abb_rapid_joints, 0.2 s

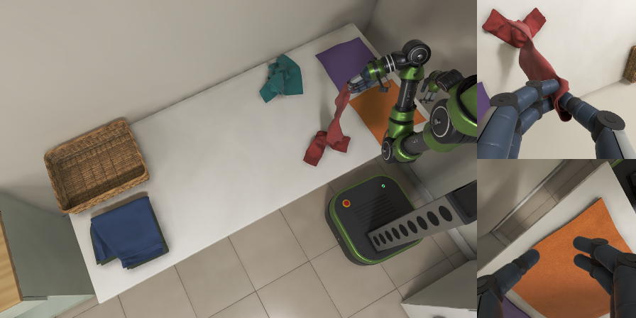R joints -2 -19 105 -26 -53 -137, 394 -246 102, 0 0 -100, -86 51 0, 39, tips 0 -28 145, 12 27 147, -12 27 147. L joints -23 5 137 -81 -114 -132, 417 253 464, 18 40 -90, 14 89 43, 0, tips 0 6 144, 12 -6 146, -12 -5 147. Torso joints 814. Base. Camera -62 893 1560, 34 -12 -93, -41 -91 -3
T_ROB_R: MoveAbsJ [-2.4,-19.1,104.7,-26.0,-53.4,-137.1], vmax, fine, tool0;
T_ROB_R: g_MoveTo 38.8;
T_ROB_R: Set_thumb [0.0,-28.5,145.4];
T_ROB_R: Set_index [11.5,27.4,146.8];
T_ROB_R: Set_middle [-11.5,27.4,146.9];
T_ROB_L: MoveAbsJ [-22.9,5.4,137.2,-81.1,-114.4,-132.2], vmax, fine, tool0;
T_ROB_L: g_MoveTo 0.0;
T_ROB_L: Set_thumb [0.0,5.6,144.4];
T_ROB_L: Set_index [11.5,-6.0,145.6];
T_ROB_L: Set_middle [-11.5,-4.9,146.6];
Set_torso [813.9];
Set_base [0.0,0.0,0.0];

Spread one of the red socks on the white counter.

T_ROB_R: g_MoveTo 39.0;
T_ROB_R: Set_thumb [0.0,-28.6,145.4];
T_ROB_R: Set_index [11.5,27.5,147.0];
T_ROB_R: Set_middle [-11.5,27.8,146.9];
T_ROB_L: MoveAbsJ [-22.9,5.6,137.3,-81.3,-114.4,-132.6], vmax, fine, tool0;
T_ROB_L: Set_thumb [0.0,-23.6,124.8];
T_ROB_L: Set_index [11.5,17.1,133.2];
T_ROB_L: Set_middle [-11.5,20.3,132.0];
Set_base [0.0,-0.1,0.0];
